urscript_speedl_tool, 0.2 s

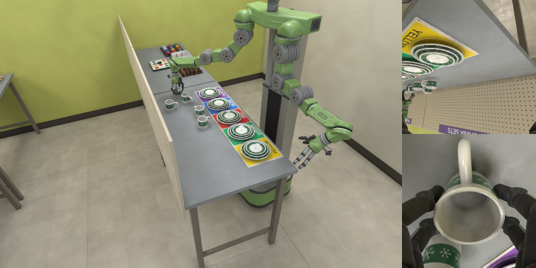R -273 1049 1981, 0 100 0, 52 0 85, 54, tips 19 -35 147, 18 35 147, -18 35 147, -18 -35 147. L 444 945 1013, -62 74 26, -39 0 -92, 126, tips 19 101 127, 18 -102 129, -18 -102 128, -18 102 129. Base. Camera 1919, -4 61 79, 100 7 0

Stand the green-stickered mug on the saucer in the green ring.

speedl(in_tool([0.000, 0.000, 0.000, 0.00, 0.00, 0.00]), a=5) # right
rq_move(180) # right
set_thumb([0.000, 0.072, -0.016]) # right
set_index([0.000, -0.106, -0.026]) # right
set_middle([0.000, -0.101, -0.026]) # right
set_ring([0.000, 0.105, -0.025]) # right
speedl(in_tool([0.000, 0.000, 0.000, 0.00, 0.00, 0.00]), a=5) # left
rq_move(0) # left
set_thumb([0.000, 0.000, 0.000]) # left
set_index([0.000, 0.000, 0.000]) # left
set_middle([0.000, 0.000, 0.000]) # left
set_ring([0.000, 0.000, 0.000]) # left
set_base([0.000, 0.000, 0.00])
